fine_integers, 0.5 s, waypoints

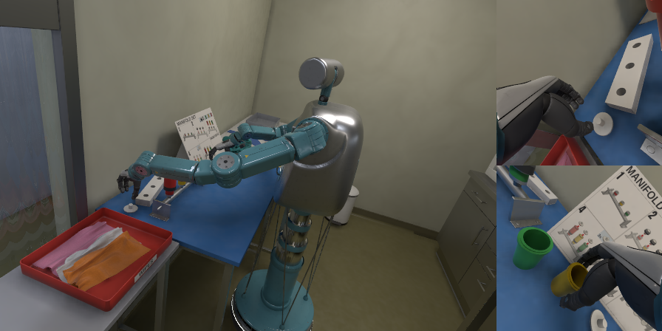R 498 -148 60, 2 0 -100, 97 25 2, 75, tips 15 2 124, 21 92 125, 4 92 125. L 647 403 84, 9 -4 -99, -94 33 -10, 41, tips 15 -19 124, 21 -75 125, 4 -75 125. Base. Camera 3 1214 724, 22 -88 -41, -93 -31 17
49787,-14794,6017,19109,24707,263,7469,1502,196,12433,2079,9162,12519,404,9167,12527,64658,40250,8420,-17806,25184,-1353,4088,1495,-1896,12419,2107,-7486,12506,378,-7482,12513,0,0,0

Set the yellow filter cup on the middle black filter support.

49786,-14794,5617,19110,24705,261,6852,1502,696,12432,2079,8561,12519,404,8667,12527,64676,40185,7748,-17795,25177,-1353,4084,1506,-1860,12424,2104,-7429,12522,377,-7463,12546,-1,5,2
